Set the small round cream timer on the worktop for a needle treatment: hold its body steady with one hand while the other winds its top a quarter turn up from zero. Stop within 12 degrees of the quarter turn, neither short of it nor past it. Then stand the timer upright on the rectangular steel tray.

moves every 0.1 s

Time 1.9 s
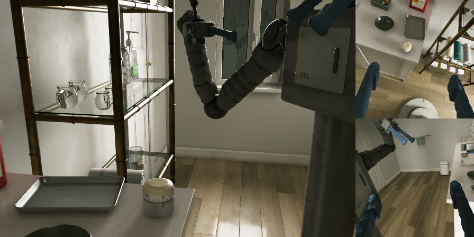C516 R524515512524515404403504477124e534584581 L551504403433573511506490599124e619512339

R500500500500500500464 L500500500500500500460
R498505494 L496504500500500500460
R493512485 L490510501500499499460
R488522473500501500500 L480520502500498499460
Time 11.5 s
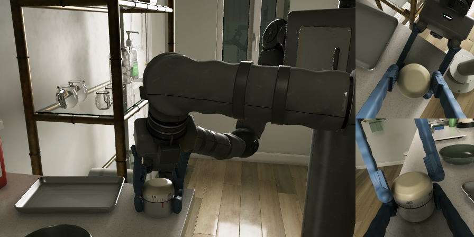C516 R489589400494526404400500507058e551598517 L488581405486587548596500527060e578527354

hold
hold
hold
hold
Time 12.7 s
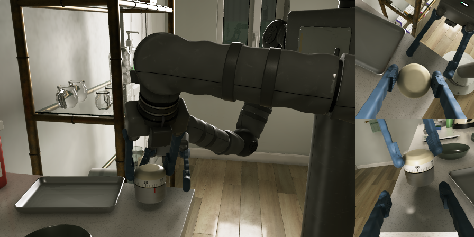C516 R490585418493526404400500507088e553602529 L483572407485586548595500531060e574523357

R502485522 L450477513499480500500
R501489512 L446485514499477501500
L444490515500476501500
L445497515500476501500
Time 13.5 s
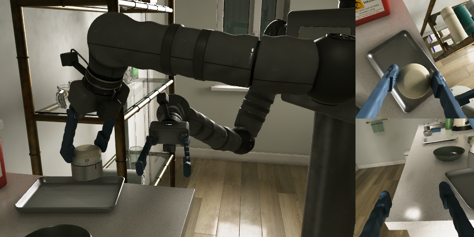C516 R490581424494526404400500507088e552602534 L448567415464587534567499574060e554520377

L477514505500481501500
L487513502500485501500
L493511501500489501500
L497506501500493500500
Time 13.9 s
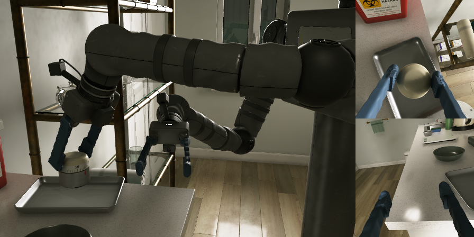C516 R490581424494526404400500507088e552602534 L442572417457586526552500585060e551522381

L499503500
hold
hold
hold
L500506500
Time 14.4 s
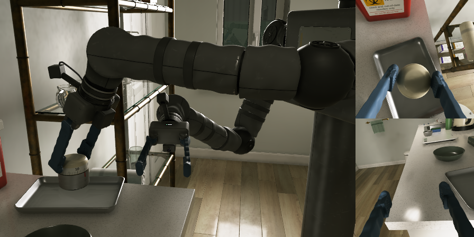C516 R490581424494526404400500507088e552602534 L442573417456587525549500587060e551522381

L500512500
L500517500
L500516499
L500513499
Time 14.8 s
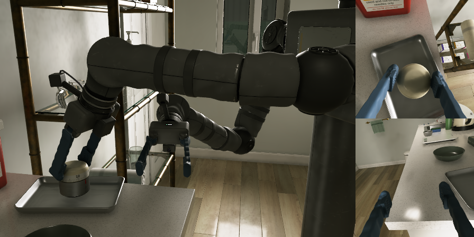C516 R490581424494526404400500507088e552602534 L442577417457587525549500587060e551525381

L500509499
hold
hold
hold
L500501500500500500528
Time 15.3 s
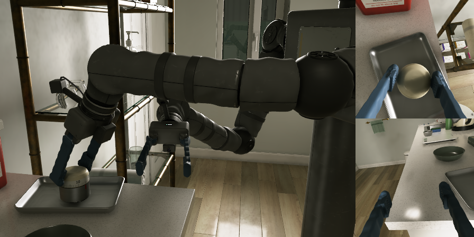C516 R490581424494526404400500507088e552602534 L442580416456587525549500587060e551526381

hold
hold
hold
hold
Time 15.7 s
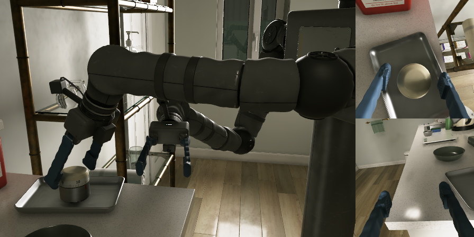C516 R490581424494526404400500507088e552602534 L442580416456587525549500587088e551526381

hold
L501498500
L506490498
L512478496
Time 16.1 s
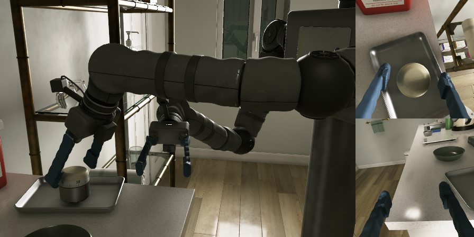C516 R490581424494526404400500507088e552602534 L443578416456586525549500587088e552526380

L520464496
L527454497
L529453501
L528458504
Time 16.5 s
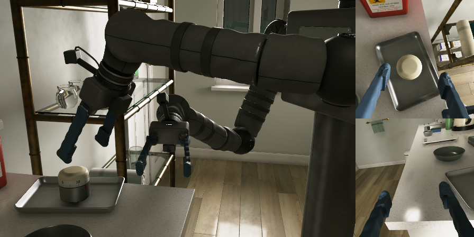C516 R490581424494526404400500506088e552602534 L451564416456586525549500587088e557519372

L523468507
L518476507
L511486505
hold
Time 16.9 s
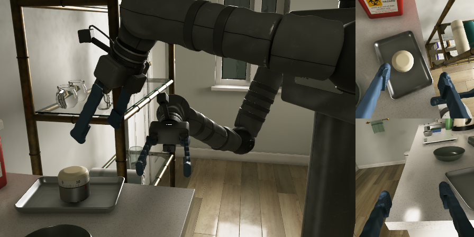C516 R490581424494526404400500507088e552602534 L457556418456586525549500587088e561514368

hold
hold
hold
hold
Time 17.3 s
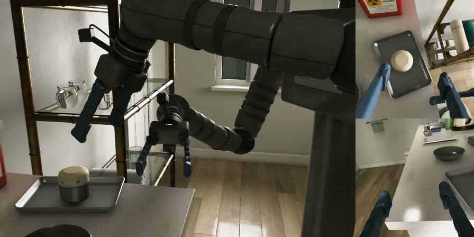C516 R490581424494526404400500507088e552602534 L457556418456586525549500587088e561514368

hold
hold
hold
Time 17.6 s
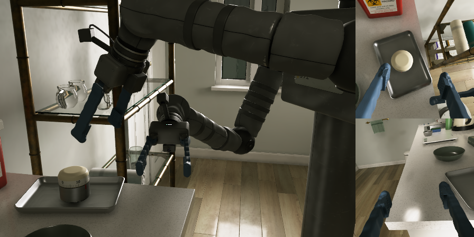C516 R490581424494526404400500507088e552602534 L457556418456586525549500587088e560514368

hold
hold
hold
hold
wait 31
done
